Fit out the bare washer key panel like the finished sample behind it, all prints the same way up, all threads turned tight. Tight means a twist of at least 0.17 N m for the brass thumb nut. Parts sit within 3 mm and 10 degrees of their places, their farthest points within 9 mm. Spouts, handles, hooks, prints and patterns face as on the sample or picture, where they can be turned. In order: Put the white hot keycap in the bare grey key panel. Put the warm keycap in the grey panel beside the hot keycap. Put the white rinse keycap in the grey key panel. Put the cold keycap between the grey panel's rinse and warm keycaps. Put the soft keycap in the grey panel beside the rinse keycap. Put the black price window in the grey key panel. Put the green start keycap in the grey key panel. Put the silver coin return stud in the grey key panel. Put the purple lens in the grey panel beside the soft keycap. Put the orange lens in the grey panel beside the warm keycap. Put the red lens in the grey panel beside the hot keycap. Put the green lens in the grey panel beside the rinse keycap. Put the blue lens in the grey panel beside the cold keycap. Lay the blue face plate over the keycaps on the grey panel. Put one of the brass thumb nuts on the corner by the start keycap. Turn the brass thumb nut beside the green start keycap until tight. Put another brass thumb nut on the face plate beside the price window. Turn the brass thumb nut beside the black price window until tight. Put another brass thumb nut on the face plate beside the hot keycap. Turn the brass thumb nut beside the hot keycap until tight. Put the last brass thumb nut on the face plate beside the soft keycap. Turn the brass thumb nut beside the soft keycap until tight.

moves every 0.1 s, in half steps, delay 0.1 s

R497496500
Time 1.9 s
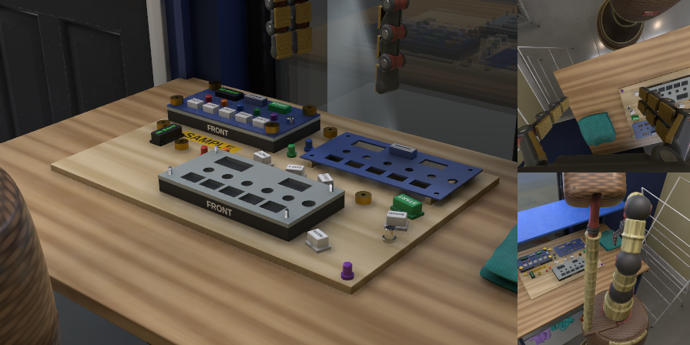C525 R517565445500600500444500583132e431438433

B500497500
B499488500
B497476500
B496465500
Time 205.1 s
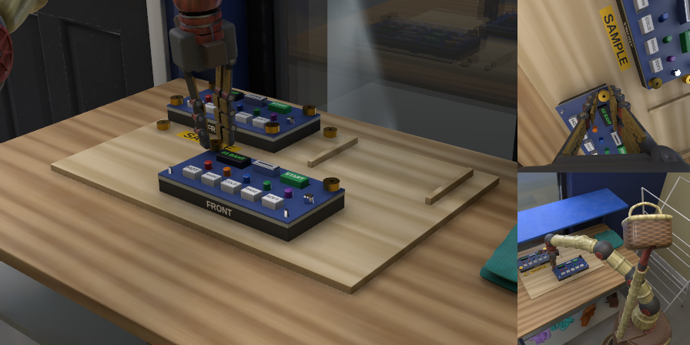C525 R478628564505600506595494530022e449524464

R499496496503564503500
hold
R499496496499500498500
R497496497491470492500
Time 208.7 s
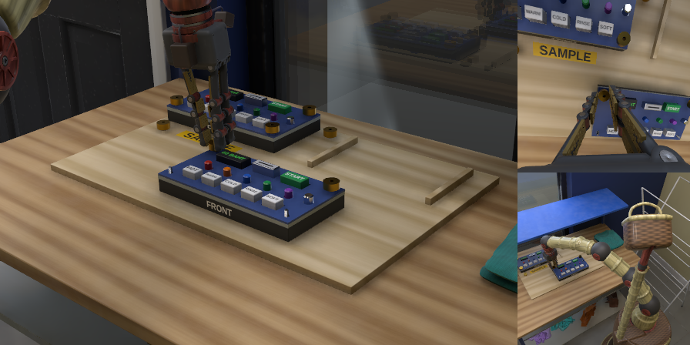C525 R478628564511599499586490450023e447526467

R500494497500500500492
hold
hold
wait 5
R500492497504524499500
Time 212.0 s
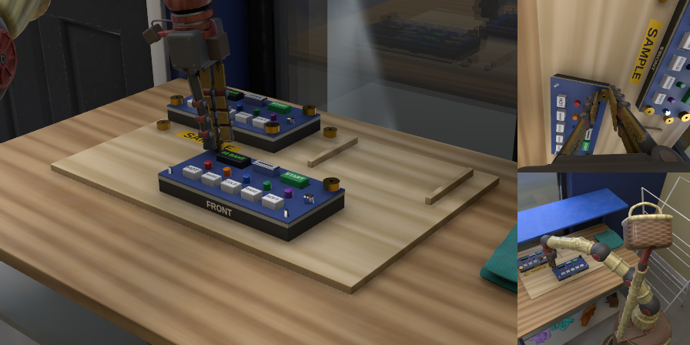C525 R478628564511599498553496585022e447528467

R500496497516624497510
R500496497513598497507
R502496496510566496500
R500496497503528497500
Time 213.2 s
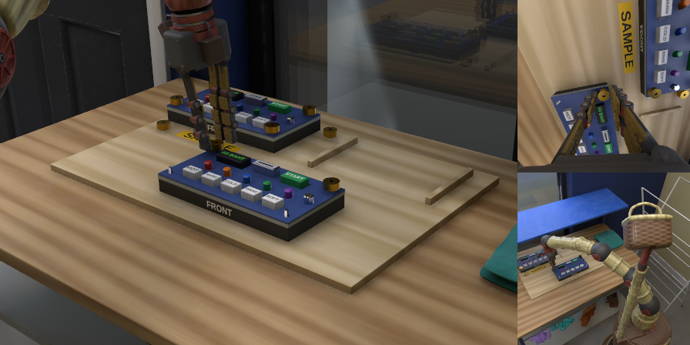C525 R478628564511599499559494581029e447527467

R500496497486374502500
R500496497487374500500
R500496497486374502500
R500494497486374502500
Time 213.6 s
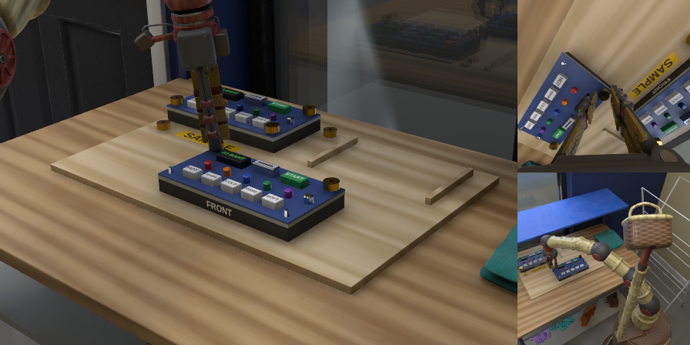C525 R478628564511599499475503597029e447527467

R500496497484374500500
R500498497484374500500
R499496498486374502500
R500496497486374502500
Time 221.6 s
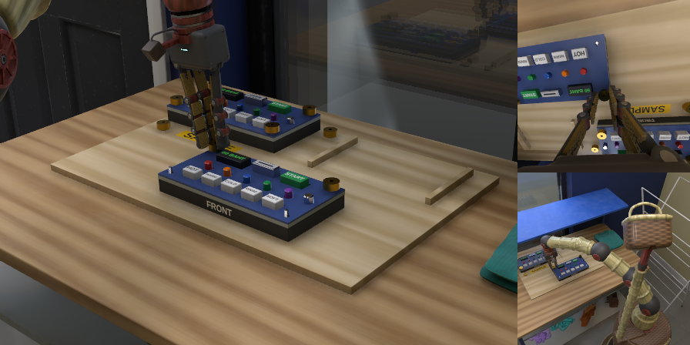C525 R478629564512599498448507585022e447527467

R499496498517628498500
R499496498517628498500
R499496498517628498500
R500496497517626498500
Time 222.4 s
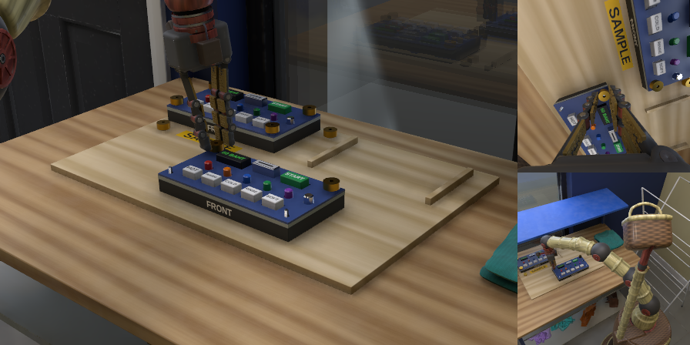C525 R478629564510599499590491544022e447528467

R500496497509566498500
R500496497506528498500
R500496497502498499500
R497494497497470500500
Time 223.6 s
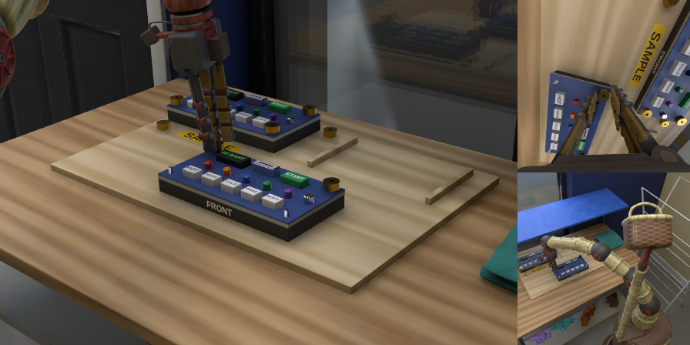C525 R478629564511599499518499598029e447527467

R500496497486386502500
R500494497487386500500
R499494496487384500500
R499494496487384500500
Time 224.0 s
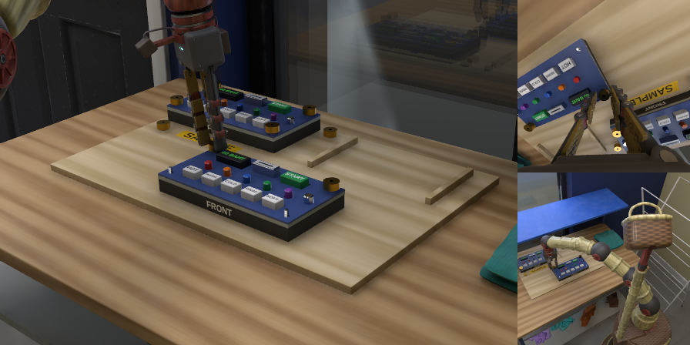C525 R478628564511599499451507587029e447527467

R500496497486384502500
R499496498486386502500
R499498498486386502500
R499498496487384500500
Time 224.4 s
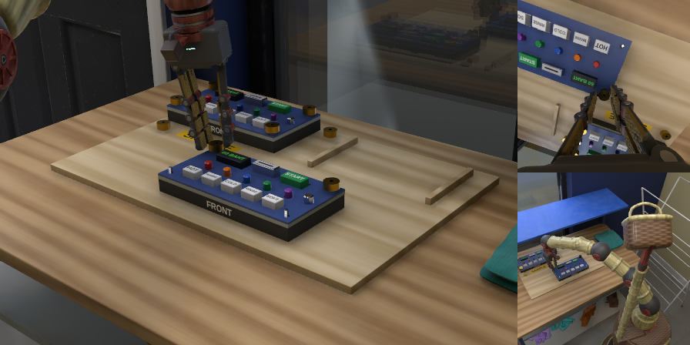C525 R478628564511599499402511514029e447527467

R500496497487384500500
R500494497487384500500
R499492498486386502500
R499494498486386502500
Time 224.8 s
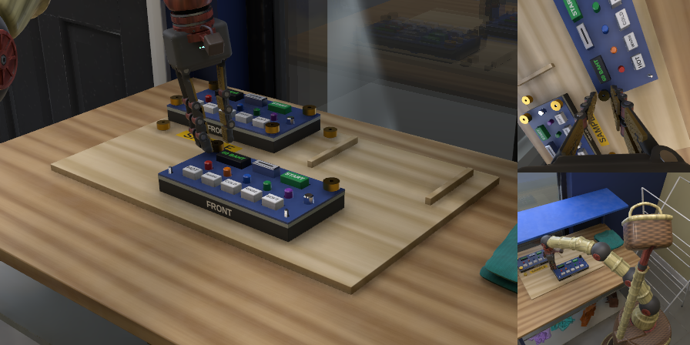C525 R478628564511599499422508438029e447527467

R499496498487388500486
R499498496490410501500
R499498496493436501500
R500496497497466500500
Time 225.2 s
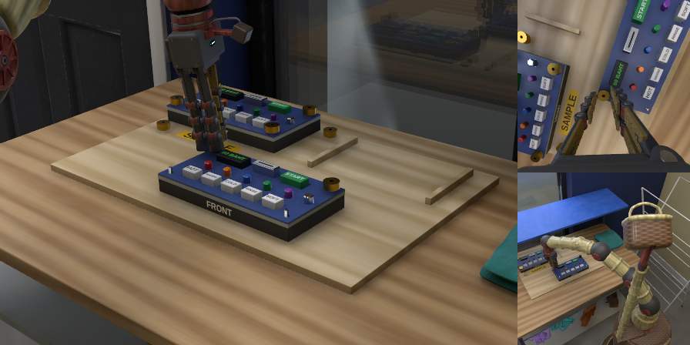C525 R478628564511599499474502404029e447527467

hold
hold
hold
hold
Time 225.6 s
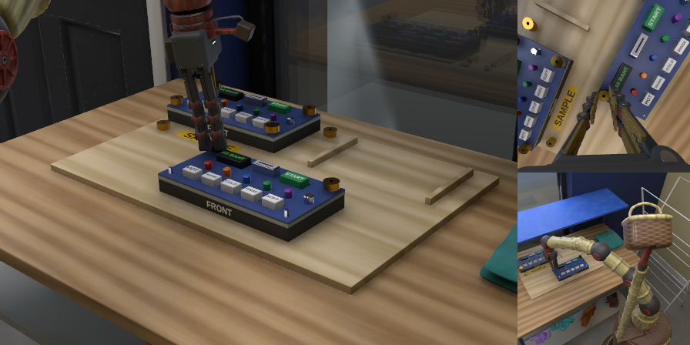C525 R478628564512599499479501402023e447526467

R499496498500500500492
hold
hold
R499496498503524500500
R499496496506550500500
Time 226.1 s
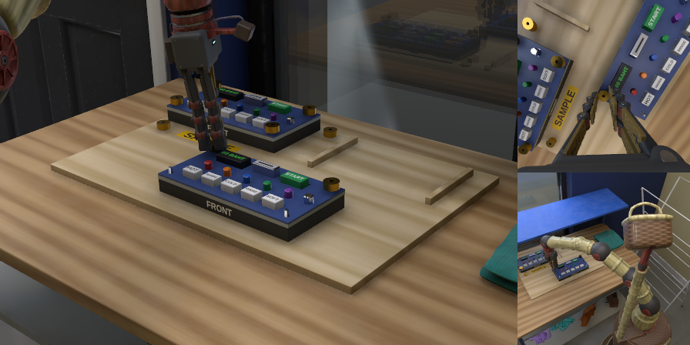C525 R478628564512599499479501402022e447527467

R499496496510580499500
R499496496514598498500
R497496497514610498500
R497496497514614498500
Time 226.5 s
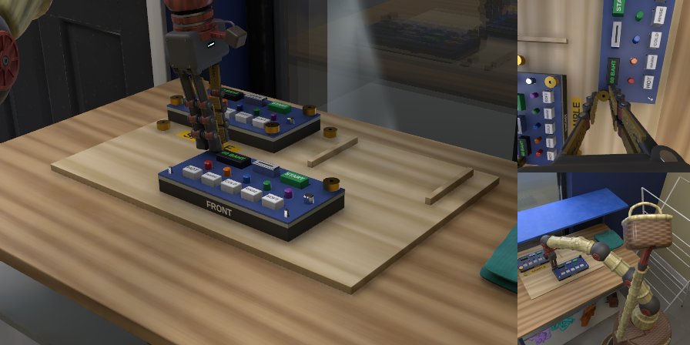C525 R478629564511599499429507430023e447527467

R499496498514614498500
R499496498516612497490
R499496498514612498500
R499496498514614498500
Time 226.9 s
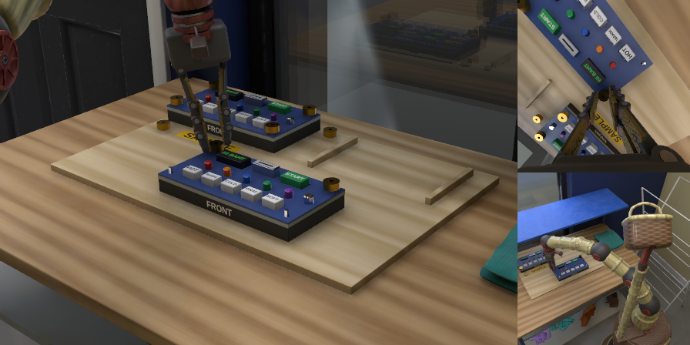C525 R478629564511599499401511502023e447527467

R499496498514614498500
R500496497514614498500
R500496497514612498500
R500496497514612498500
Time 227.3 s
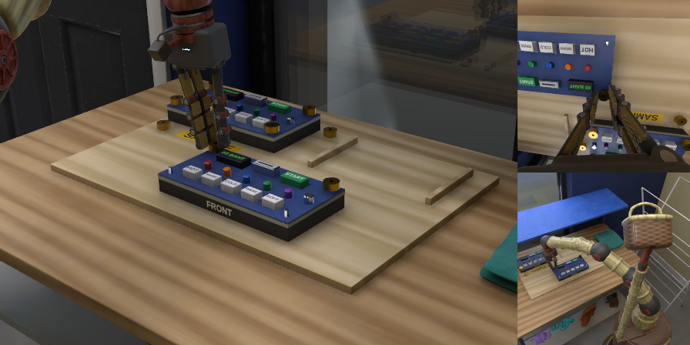C525 R478629564511599498432509572022e447528468

R500496497517612498500
R500496497517614498500
R500496497516614500500
R500496497513610500500
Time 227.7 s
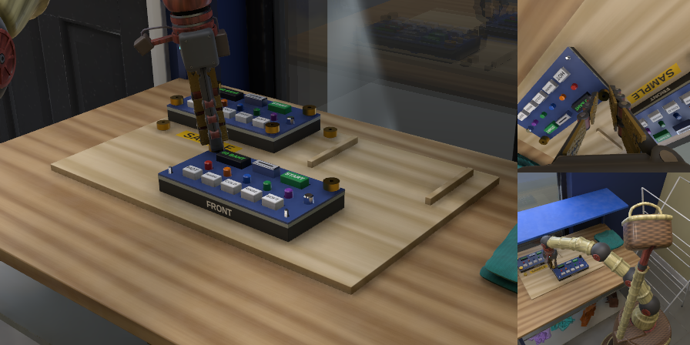C525 R478629564511599499502501600022e447527467

R500496497511592498500
R499496498509566498500
R499496498506536498500
hold
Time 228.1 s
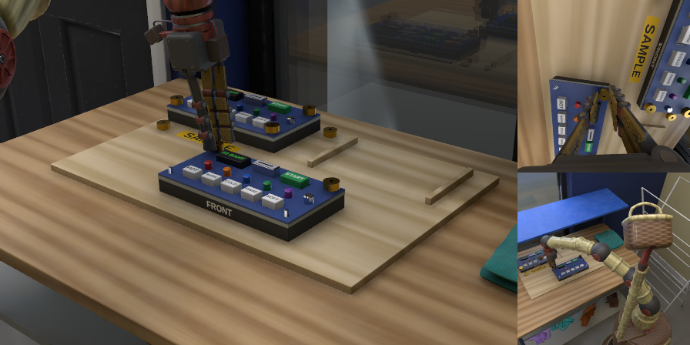C525 R478629564511599498555495584022e447528467

R500496497503504500500
hold
hold
R500496497504524499500
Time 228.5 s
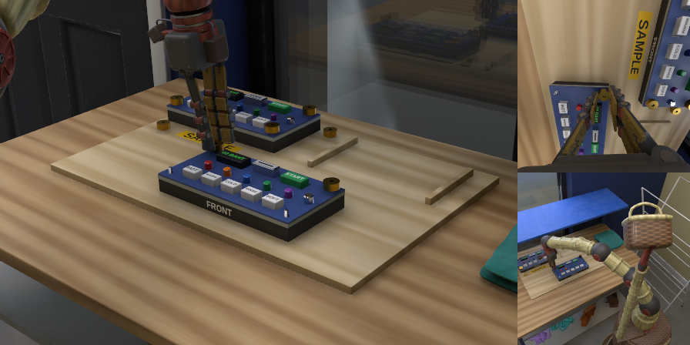C525 R478629564511599499557494582022e447527467

R500496497507548499500
R500496497507564499500
R500496497507568499500
R502496496509570498500
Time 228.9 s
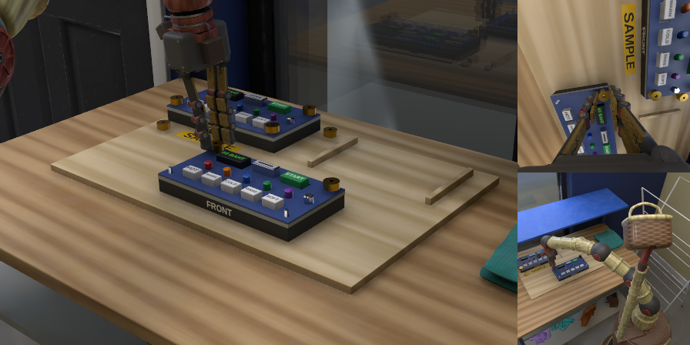C525 R478629564511599499580492560022e447528467

R500496494509572498500
R500496497509564498500
R502496499507554499500
R500496497504534499500
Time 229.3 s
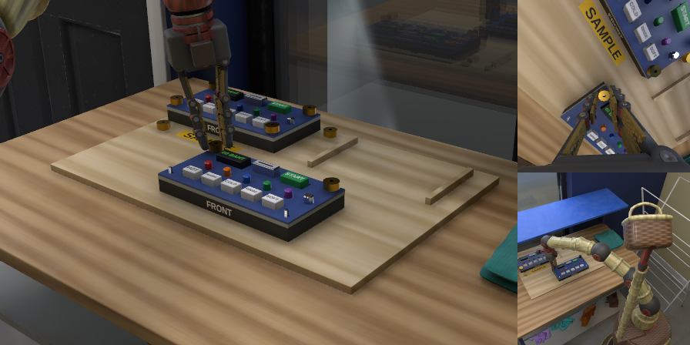C525 R478629564511599499598489519022e447527467

hold
hold
hold
R500496497500500497510
R500496497500500497507
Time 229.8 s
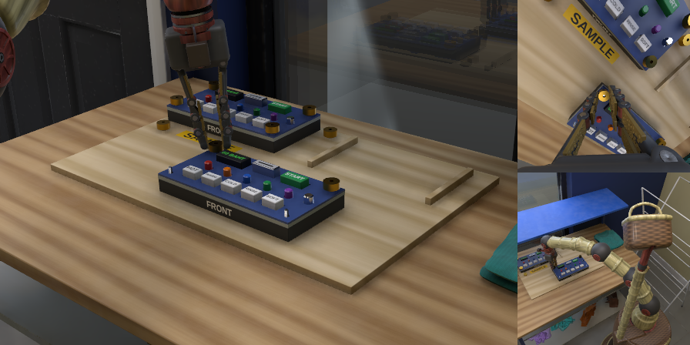C525 R478629564511599499599489508022e447527467

hold
hold
hold
R500496497500500500500
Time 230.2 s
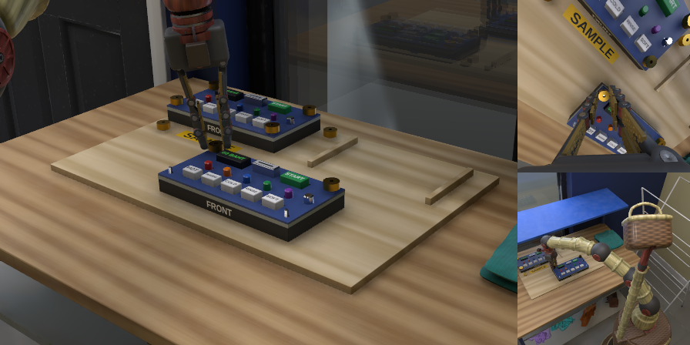C525 R478629564511599499599489508027e447528467

hold
hold
R496492498502496499500
R491486505502486499500
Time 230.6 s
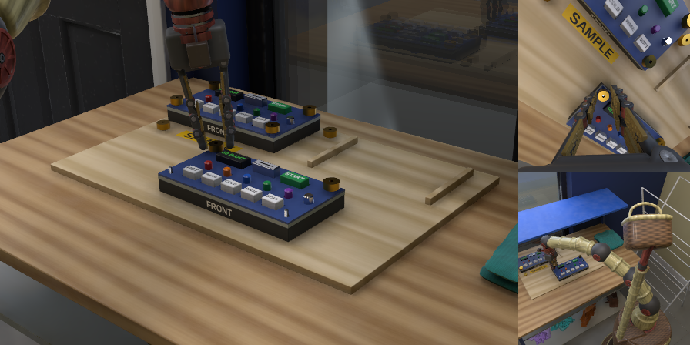C525 R478629564511599499599489509029e447527467

R480484520502462496500
R466486540502432490500
R455492555503406485508
R450492562503394479500
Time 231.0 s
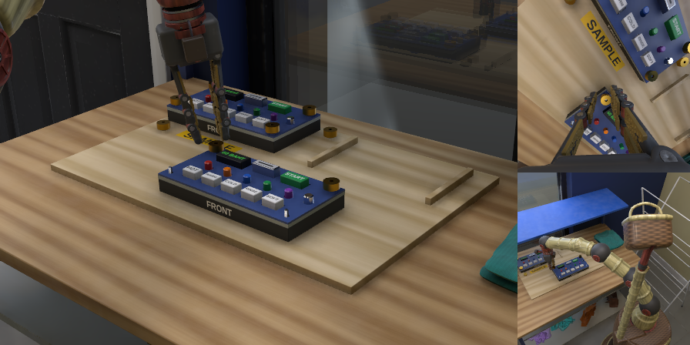C525 R473627570515599505590484540029e442527468

R449494563500390476500
R447496564498390473500
R449498563495392467500
R450498564494394463500
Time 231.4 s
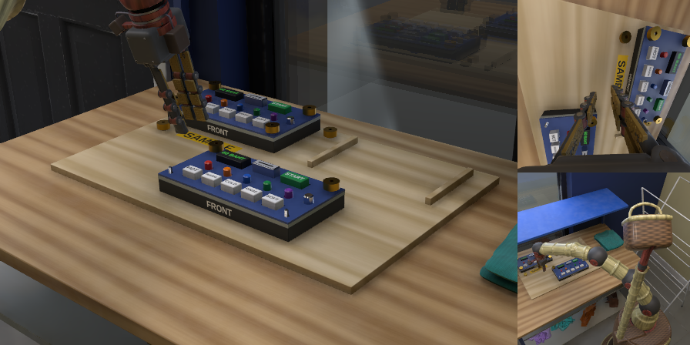C525 R463627583523596519534474590036e435529471

R448498566492394460500
R450498567489396457500
R453504565488400455500
R458512565486408454500
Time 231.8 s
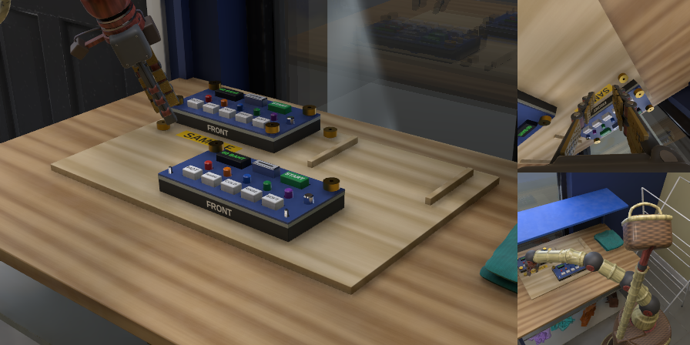C525 R453627597531590532458482589037e428534475

R473518555489430462500
R489522533494462478500
R505512512
R506502500
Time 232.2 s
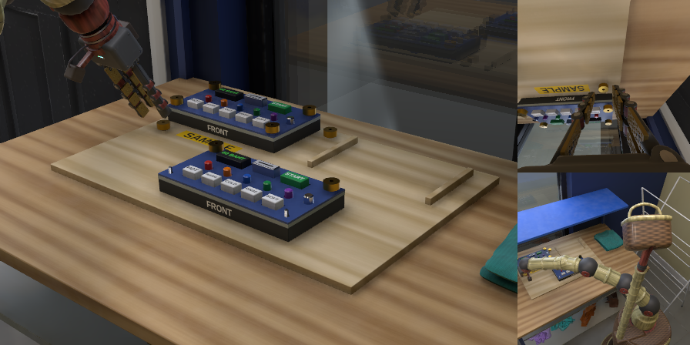C525 R448632607535585540424501565037e425541479

hold
hold
hold
hold
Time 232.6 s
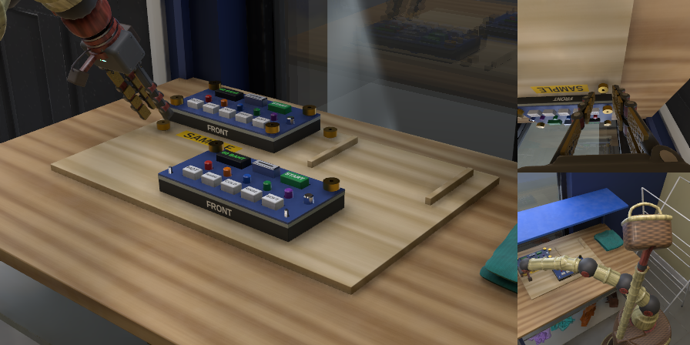C525 R448632607534585540424500565037e426541479

hold
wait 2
R506508500
R511520506
R512524508
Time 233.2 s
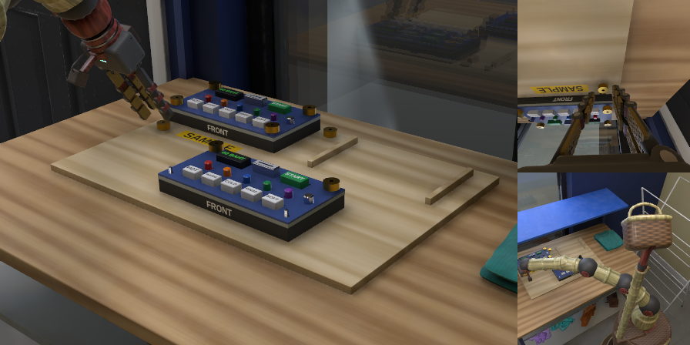C525 R449633608534585540424500565037e426542479

R508514506500500500479
R503502500
hold
hold
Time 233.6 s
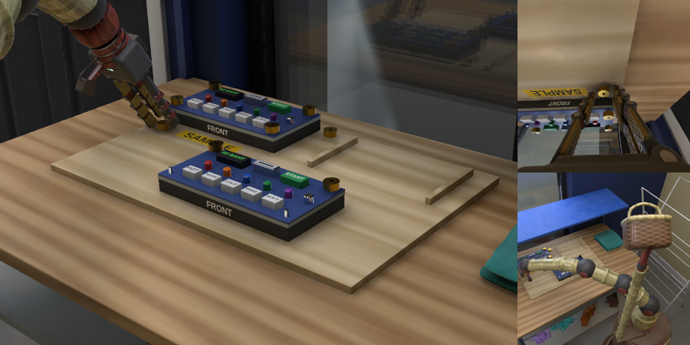C525 R451637609534585540424500565037e427545481

hold
hold
hold
hold
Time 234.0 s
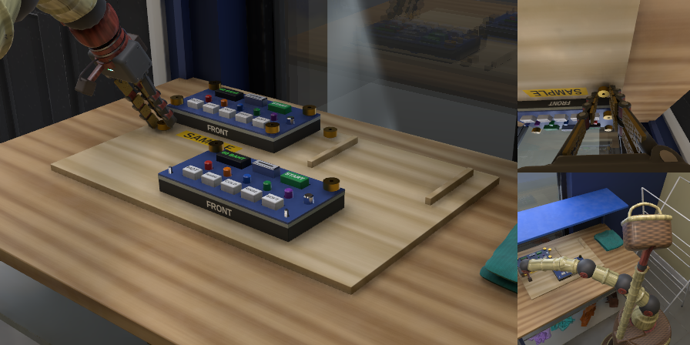C525 R451637609534585540424500565023e427545481

R500496497502500499492
hold
R499494496
R499486496
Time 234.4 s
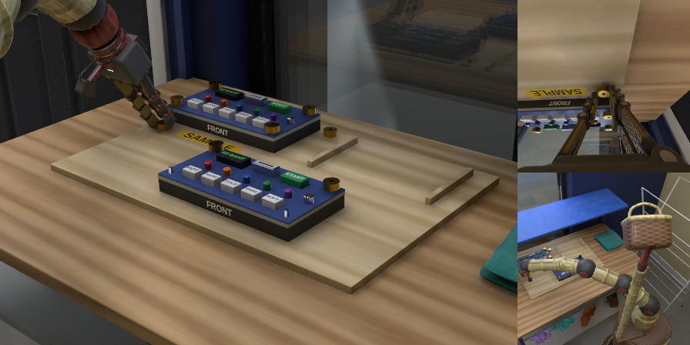C525 R451637609535584540424500565022e427545481

R501478492498498501500
R505466469497486503504
R510462441494474502500
R514464412493462504500
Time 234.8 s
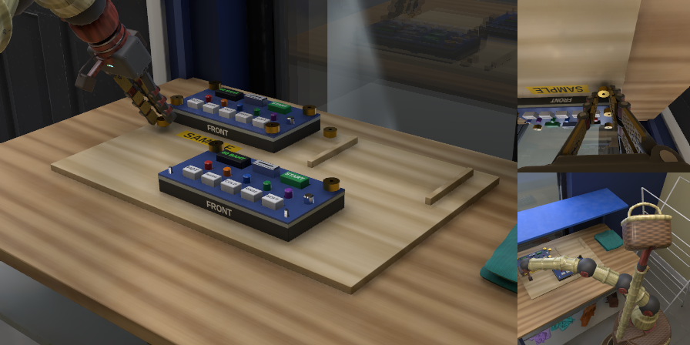C525 R451634606532585541421500561022e428536475

R516472396491454505500
R518482389493450504500
R519484388493450504500
R518486389495450504500
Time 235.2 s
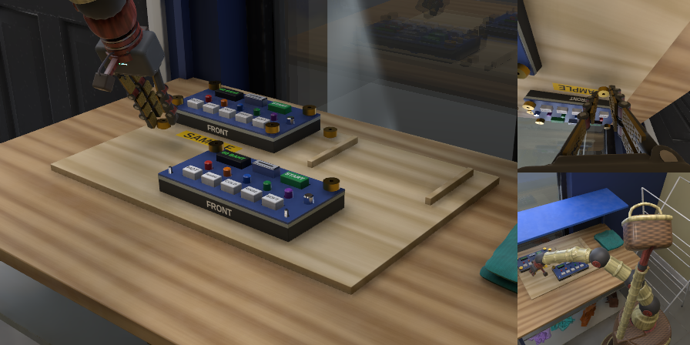C525 R455628586516587546406501533022e435517459

R518486392497450503500
R518486395501452502500
R517484398503452503500
R516486399504454502500
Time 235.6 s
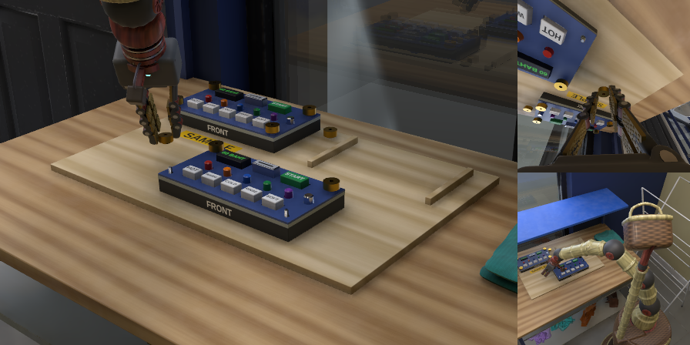C525 R458626565500587549400500500022e441506443

R514486400506454500500
R512490416506462500500
R508490442506472500500
R504494470503484500500
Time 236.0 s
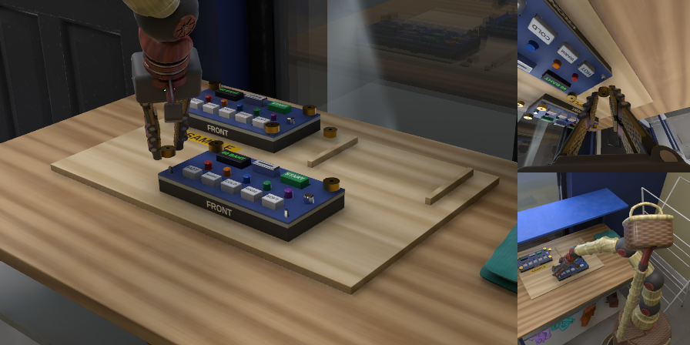C525 R462624546485585550404500472022e444503431

hold
hold
hold
R500496497
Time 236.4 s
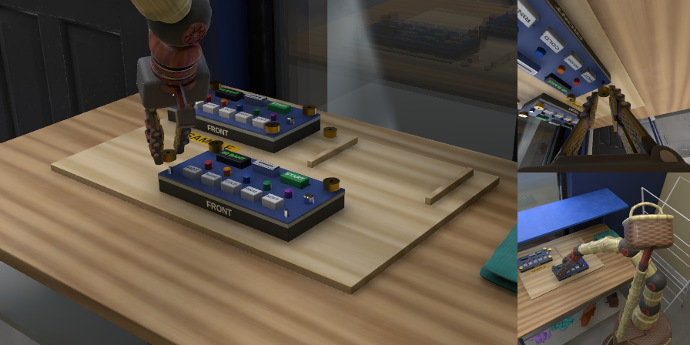C525 R462624545483585550405500468022e444503430

R502496496
R503500492
R502502490
R501506492
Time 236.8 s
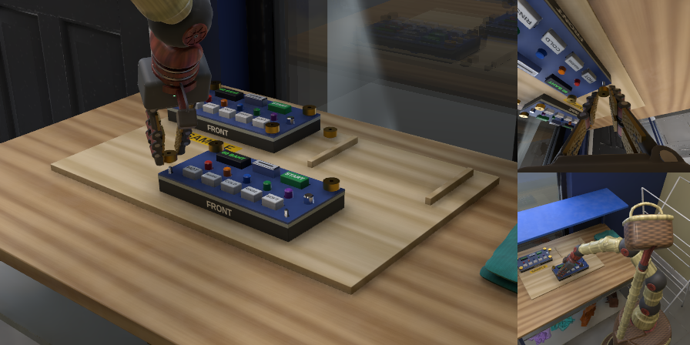C525 R462625544483585550405500468022e445503430

R500504494
R500504497
R500502497
R500502497
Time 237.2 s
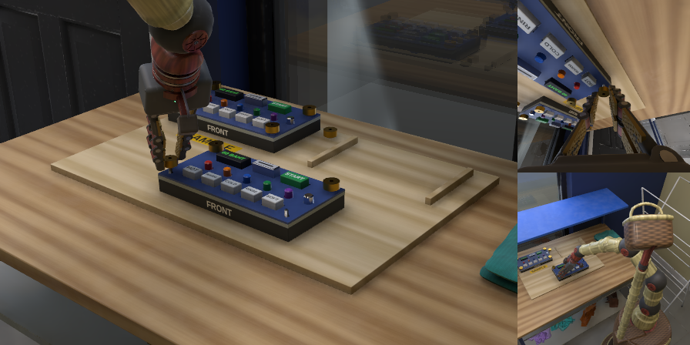C525 R462626543483585550405500468022e445504430

R500502497
hold
R500500497500500500500
hold
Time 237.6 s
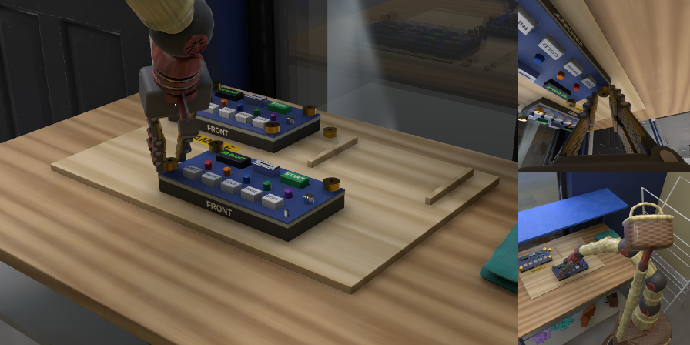C525 R462627544483585550405500468022e445504431

hold
R499498496
hold
R500500497
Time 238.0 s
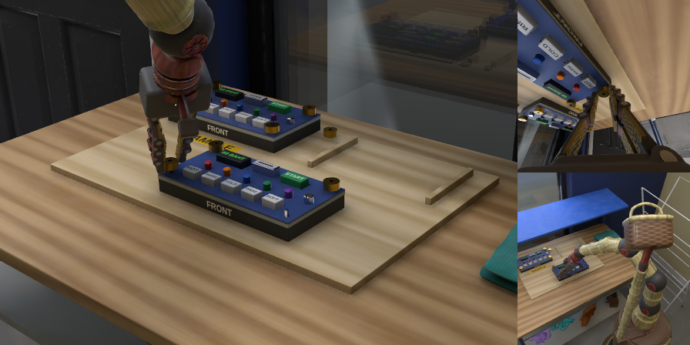C525 R462627543483585551405500468022e445504431

R500500497
hold
hold
R500498497502500499510
R500498497502500499507
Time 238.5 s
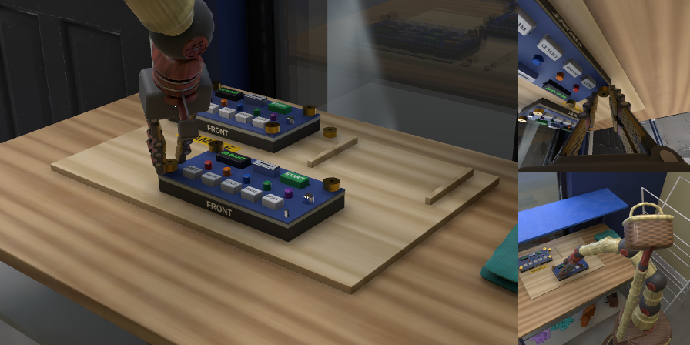C525 R462628543483585551405500468022e445505431

hold
hold
hold
R499496498500500500500
